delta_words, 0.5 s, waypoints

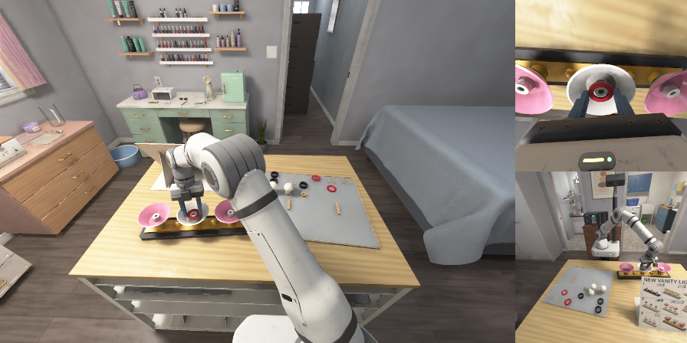R -251 587 475, 6 97 -25, 98 -1 21, 46. Base. Camera 1514, 0 63 78, 100 0 0

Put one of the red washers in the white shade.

R down 11 tipaway 0 close 4 B500500500
